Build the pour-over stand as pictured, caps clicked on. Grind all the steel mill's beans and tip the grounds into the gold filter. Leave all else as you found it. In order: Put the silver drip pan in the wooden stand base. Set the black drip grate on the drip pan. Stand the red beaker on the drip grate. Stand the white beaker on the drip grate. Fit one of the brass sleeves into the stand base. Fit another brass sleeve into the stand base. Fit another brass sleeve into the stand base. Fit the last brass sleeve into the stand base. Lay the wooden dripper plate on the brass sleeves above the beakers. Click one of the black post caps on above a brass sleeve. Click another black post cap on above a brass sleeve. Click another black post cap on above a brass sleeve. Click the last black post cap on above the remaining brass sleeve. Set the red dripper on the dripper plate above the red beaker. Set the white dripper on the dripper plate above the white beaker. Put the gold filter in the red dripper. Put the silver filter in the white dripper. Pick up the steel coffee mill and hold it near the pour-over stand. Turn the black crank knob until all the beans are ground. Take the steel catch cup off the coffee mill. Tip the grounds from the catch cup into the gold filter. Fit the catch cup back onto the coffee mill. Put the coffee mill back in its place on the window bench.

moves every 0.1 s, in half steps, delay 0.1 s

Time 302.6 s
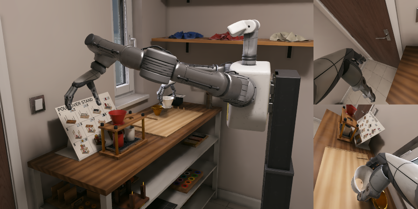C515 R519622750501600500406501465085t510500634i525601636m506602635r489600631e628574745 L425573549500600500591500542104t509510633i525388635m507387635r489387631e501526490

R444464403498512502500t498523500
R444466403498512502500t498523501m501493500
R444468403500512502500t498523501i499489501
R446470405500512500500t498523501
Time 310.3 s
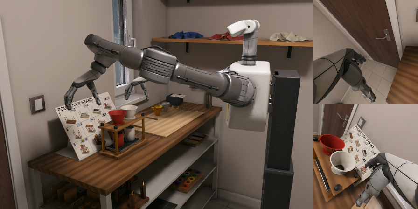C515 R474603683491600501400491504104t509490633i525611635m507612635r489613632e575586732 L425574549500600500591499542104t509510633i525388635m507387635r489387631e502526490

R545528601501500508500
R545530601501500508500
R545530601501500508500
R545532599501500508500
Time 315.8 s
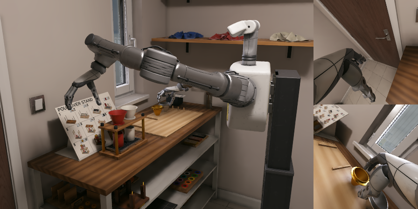C515 R517638789463593502407463503064t512511634i526589636m507593635r489544572e631585742 L425573549500600500591500542104t509510633i525388635m507387635r489387631e501526490

Rt502509500i500489500m500489500
Rt501509500i500495500m500489500
Rt500503500i500496500m500495500
Rt500503500m500497500
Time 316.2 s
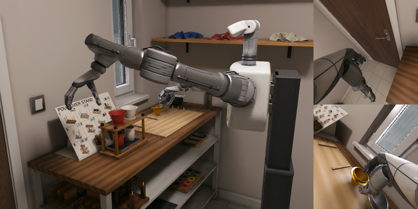C515 R517638789463593502407463503041t514522634i526579636m506579636r489544572e631585742 L425573549500600500591500542104t509510633i525388635m507387635r489387631e501526490

Rt500501500i500497500
Rt500507499i500495499m500495499r500500498
R496512499t500502500i500500499m500499500r501500500
R488532500500502502500i500501500
R482544501r500500501e467532494
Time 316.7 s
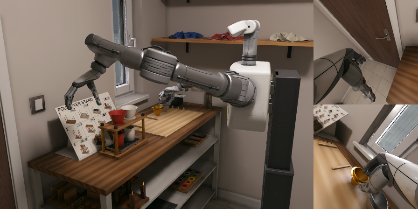C515 R516639789463593502407463503032t515526634i526574635m506575635r489544571e631586742 L425573549500600500591500542104t509510633i525388635m507387635r489387631e501526490

R480544500
R486534500
R492524497
R498510498
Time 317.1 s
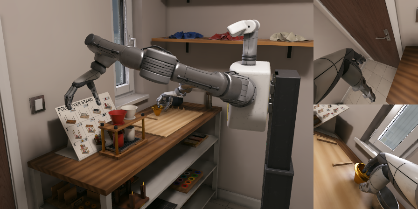C515 R512649789462593501408462504035t514525634i526576636m506576635r489544572e625593741 L424574549500600500591500542104t509510633i525388635m507387635r489387631e501526490

hold
hold
Rt500502500i500498500m500499500
Rt501505500i500495500m500495500
Rt501506500i500495500
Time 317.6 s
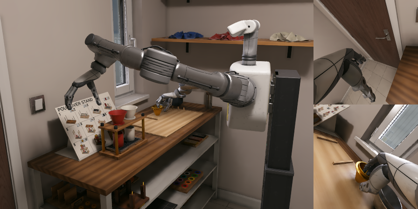C515 R512650789462593502408462504033t514526634i526575636m506576635r489544572e624594741 L425573549500600500591500542104t509510633i525388635m507387635r489387631e501526490

Rt501505500i500494500m500495500
Rt501504500i500494500m500495500
Rt501504500i500494500m500495500
Rt501504500i500494500m500495500
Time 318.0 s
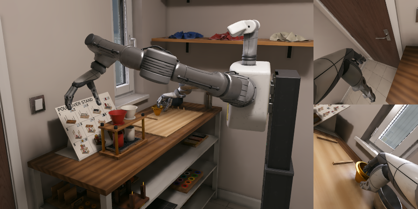C515 R512650789462593502408462504021t515532634i526568636m506570636r489544572e624594741 L425573549500600500591500542104t509510633i525388635m507387635r489387631e501526490

Rt501504500i500494500m500495500
Rt501504500i500494500m500495500
Rt501504500i500494500m500494500
Rt501504500i500494500m500494500
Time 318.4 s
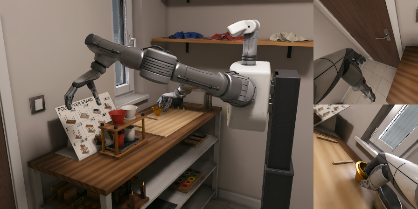C515 R512650789462593502408462504008t516537634i526560636m506562636r489544572e624594741 L425573549500600500591500542104t509510633i525388635m507387635r489387631e501526490

Rt500499500i500498499m500494499
Rt501506498i499495498m500497498r500500499
Rt502515495i498493497m500496497r500500497
Rt502522492i497491496m500494496
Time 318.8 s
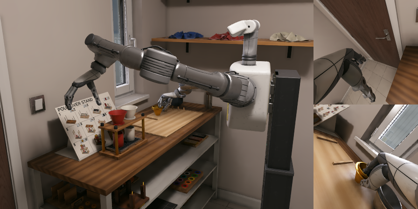C515 R512650789462593502408462504004t516538634i526557636m507558635r489544571e624594741 L425573549500600500591500542104t509510633i525388635m507387635r489387631e501526490

Rt502519493i497490496m499492496r500500497
Rt501516494i497489496r500500497
Rt501515495r500500497
Rt501516494r500500497
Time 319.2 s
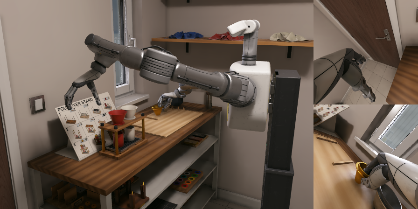C515 R512650789462592502408462504000t517542633i525558636m506558635r489544567e624594741 L425573549500600500591500542104t509510633i525388635m507387635r489387631e501526490

Rt501516494i498489495r500501497
Rt501516494r500501497
Rt500516494r500501497
R502494498t500516494r500501497
R500486498t500516494
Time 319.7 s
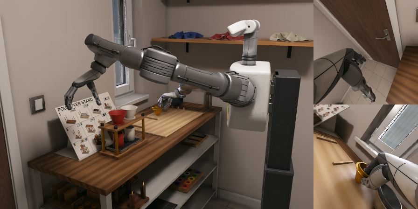C515 R512650789462592502408462504000t517542633i525557635m506558635r489545562e624594740 L425573549500600500591500542104t509510633i525388635m507387635r489387631e501526490

R499474494t500516494r500501499
R497462485t500516494
R492448474500498500500t500516494
R489438461t500516494
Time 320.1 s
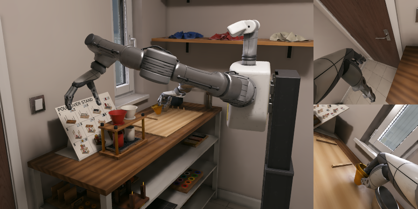C515 R511645788462593502408462504000t517542633i525557635m506558635r489546560e626589742 L425573550500600500591500542104t509510633i525388635m507387635r489387631e501526490

R481434444500496500500t499516494
R474434428t499516494e506448511
R470438418500496500500t499516494i498490496
R467440409500496500500t499516494
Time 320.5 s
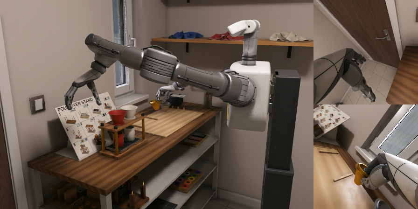C515 R506632776463593501407463502000t517542633i525557635m506558635r489546560e629578744 L425573549500600500591500542104t509510633i525388635m507387635r489387631e501526490

R464446402500496500500t499516494
R463448400500494502500t499516494
R463454398498494502500t499516494
R465454400498494502500t499516494
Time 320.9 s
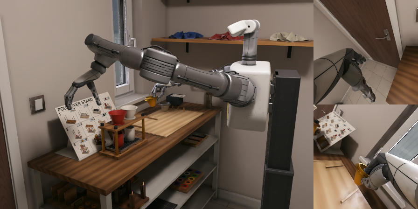C515 R500622758463593500407463499000t517542633i525557635m506558635r489546560e629577744 L425573549500600500591500542104t509510633i525388635m507387635r489387631e501526490

R463454400t498515494
R463454400500494502500t498515494
R463458398500494500500t498515494
R463458398500494500500t498515494
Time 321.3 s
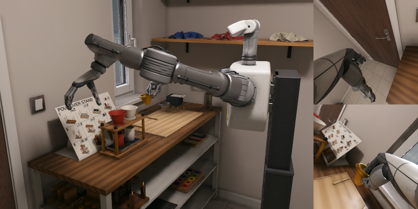C515 R491612735462593498407462495000t517542633i525557635m506558635r489546560e620583744 L425573549500600500591500542104t509510633i525388635m507387635r489387631e501526490

R463460398500494500500t498515494
R465458400500494502500t498515494
R465458400500494502500t498515494
R465460400498494500500t497515494
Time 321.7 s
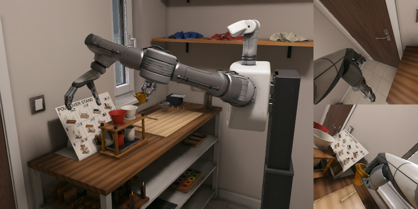C515 R483604714462593497408462492000t517542633i525557635m506558635r489546560e606588741 L425574549500600500591500542104t509510633i525388635m507387635r489387631e501526490

R463460398498492500500t497515495
R463462398500492500500t497515495
R463462398500494502500t497515495
R463462398500496502500t497516494
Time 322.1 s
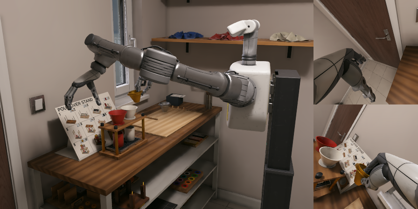C515 R476597695463593495408463488000t517541633i525557635m506557634r489546560e593589738 L425574549500600500591500542104t509510633i525388635m507387635r489387631e501526490

R463464398500494502500t497516494
R463464398500494500500t497516494
R464466396500494500500t497515494
R465468398t496515494
